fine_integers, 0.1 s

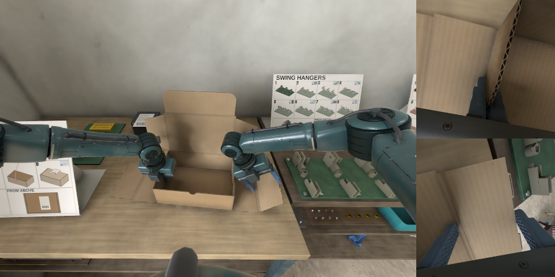R 448 -248 43, -14 -58 -80, -20 -78 60, 84. L 531 104 17, 22 -5 -98, -22 -97 0, 2. Base. Camera 110 -11 539, 77 -9 -63, -12 -99 0
44801,-24789,4280,24838,-3104,-879,8427,53082,10356,1748,30779,-3482,3447,247,0,0,0

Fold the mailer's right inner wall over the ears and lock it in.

45005,-24002,3824,23658,-2765,-1061,8182,53011,10613,551,30763,-3511,3451,5,-7,-7,-4
